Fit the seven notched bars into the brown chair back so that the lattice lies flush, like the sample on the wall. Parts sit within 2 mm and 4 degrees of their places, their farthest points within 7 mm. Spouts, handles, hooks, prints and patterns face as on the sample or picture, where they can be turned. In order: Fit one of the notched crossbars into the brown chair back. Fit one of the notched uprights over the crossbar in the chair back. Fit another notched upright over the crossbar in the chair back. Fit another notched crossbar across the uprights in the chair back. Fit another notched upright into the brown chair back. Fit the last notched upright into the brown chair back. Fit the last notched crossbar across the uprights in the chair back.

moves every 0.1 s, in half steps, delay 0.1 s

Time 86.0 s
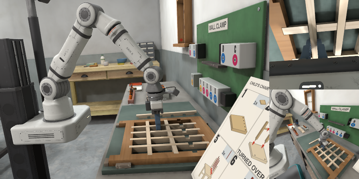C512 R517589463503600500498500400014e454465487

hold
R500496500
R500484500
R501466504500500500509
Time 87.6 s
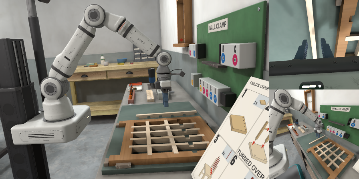C512 R531576504500600500501500400033e456463507

R500498500
hold
hold
hold
R500518500
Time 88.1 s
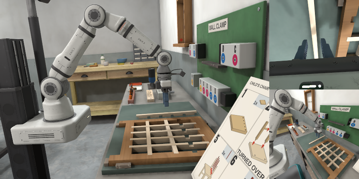C512 R531576504500600500501500400033e456463507

R500536500
R500552500
R498554500
R498546500
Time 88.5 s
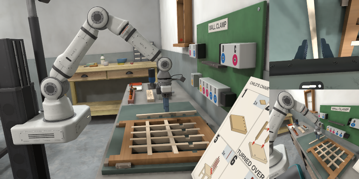C512 R531584504500600500501500400033e459466507

R500532500
R500516500
hold
hold
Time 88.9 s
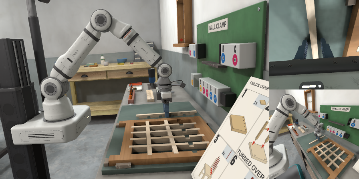C512 R531590504500600500501500400033e463469507

R500498500500500500467
hold
hold
hold
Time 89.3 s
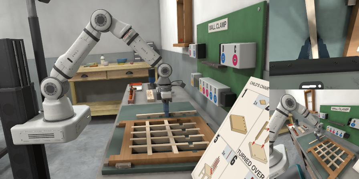C512 R531590504500600500501500400016e463469507

hold
hold
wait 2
R500486500
R500468498
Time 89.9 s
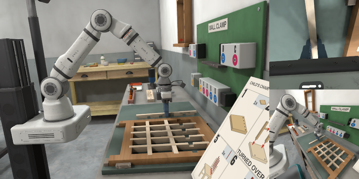C512 R531590504500600500501500400014e463469507

R502444487500502500500
R504430471500510500500
R508442439500536500500
R511466412500562502500
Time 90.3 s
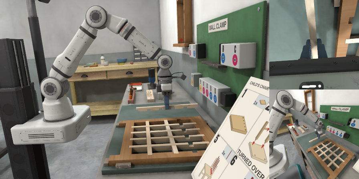C512 R532578500500600500495500400014e458465505

R516486397500578502500
R516496397500584500500
R517498399498586498500
R514500397498586500500
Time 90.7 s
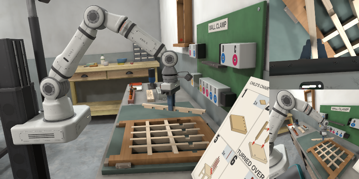C512 R535575479500600501441501419014e458466496

R514500397498586500500
R516500397500586500500
R515500401500580500500
R514502407500570500500
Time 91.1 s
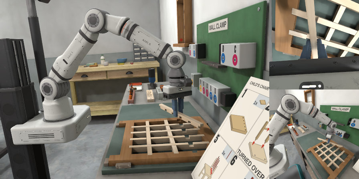C512 R538575457499600501405500470014e462471486

R513506420498546498500
R509512433498524498500
R506518458498510500500
R503520483
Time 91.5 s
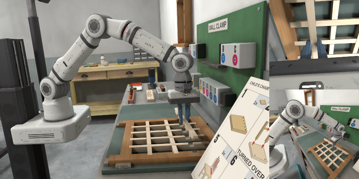C512 R540577441500600500400500499014e464478477

R502516498
R498510500
hold
R500500500
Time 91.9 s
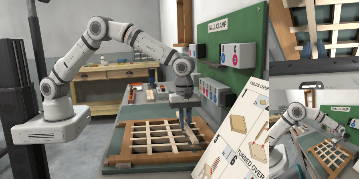C512 R541580440499600500400499500014e466480476

hold
hold
R500506500502502500500
R500510500502506500500
R500514498
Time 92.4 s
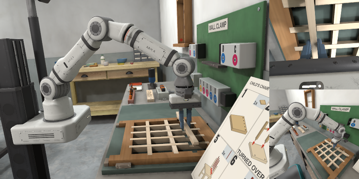C512 R541581440499600501400499501014e466480475

R500514500
R498516500
R500516500
R500516500
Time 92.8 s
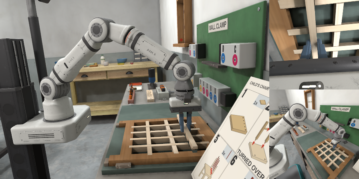C512 R541585440499600501400499502014e467482475

R500518500
R498520500500500498500
R500522500499500496500
R500522500500500502500
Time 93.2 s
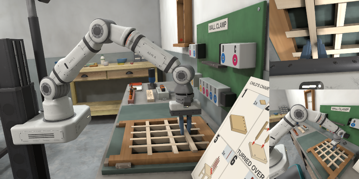C512 R541588440500600500400500502014e468483474

R500524500503500505500
R500524500506500501500
R500522498503500495500
R500522500500500498500
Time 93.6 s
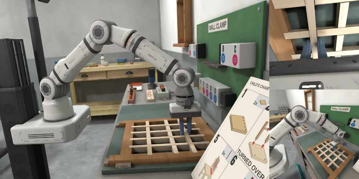C512 R541590440500600501400500502014e469484474

R500524500499500504500
R500520500
R500514500
R500512500500500498500
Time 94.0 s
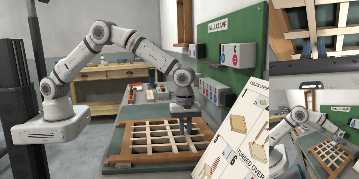C512 R541590440499600501400499502014e469485474

hold
hold
R500508500
R500504500500500500510
hold
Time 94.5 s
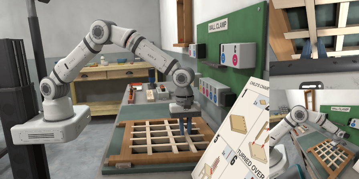C512 R541590440500600501400500502014e469484474

hold
hold
R500496500
R500486500
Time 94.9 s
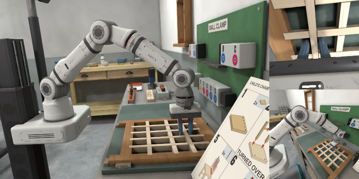C512 R541590440500600501400500502024e469484474

R498470500500500500512
R494444501
R489422504500500500515
R470410514
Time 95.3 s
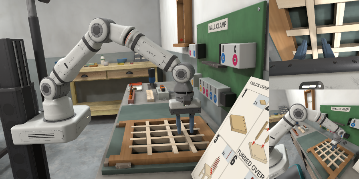C512 R540584440500600501400500502036e467481475

R446408525500500500515
R425418533
R410432540500500502515
R406444541
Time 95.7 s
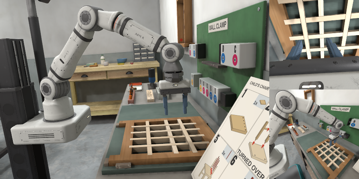C512 R533567444501600501400501502060e454467481

R410452540500500502511
R421460536
R438470528
R457480519
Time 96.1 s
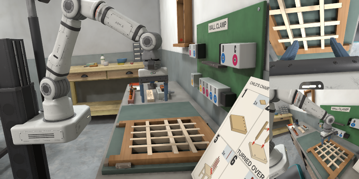C512 R512555453500600500400500502080e437454488

R474488511
R489494504
R496498503
hold
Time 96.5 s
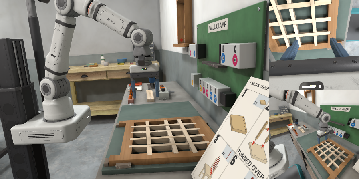C512 R505552456500600501400500502080e431451491

hold
hold
hold
hold
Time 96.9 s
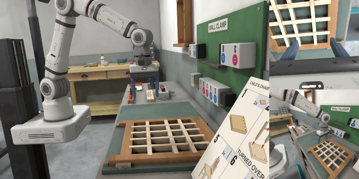C512 R505552456499600501400499502080e431451491

hold
hold
hold
hold
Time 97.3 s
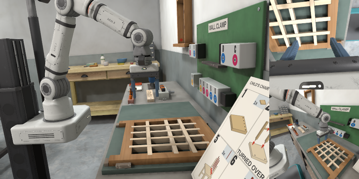C512 R505552456499600501400499502080e431451491

done
